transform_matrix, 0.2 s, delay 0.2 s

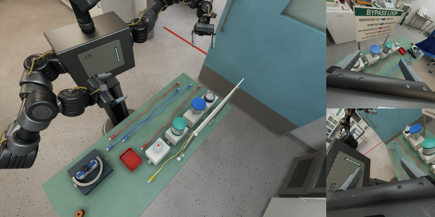R 353 -38 535, -29 83 -49, 91 8 -41, 110. L 346 533 501, 69 -52 -51, -55 -83 10, 110. Base. Camera 794 -152 1077, -37 34 -87, 61 79 6
right matrix: 0.297 0.911 -0.288 0.353 0.558 0.079 0.826 -0.038 0.775 -0.405 -0.485 0.535; gripper: 0.110
left matrix: 0.471 -0.551 0.689 0.346 -0.210 -0.829 -0.519 0.533 0.857 0.099 -0.506 0.501; gripper: 0.110
base: 0.000 0.000 0.000

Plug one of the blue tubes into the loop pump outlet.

right matrix: 0.291 0.913 -0.285 0.345 0.558 0.079 0.826 -0.038 0.777 -0.400 -0.487 0.537
left matrix: 0.466 -0.552 0.692 0.340 -0.210 -0.828 -0.519 0.533 0.860 0.097 -0.502 0.503
base: 0.020 0.000 0.042
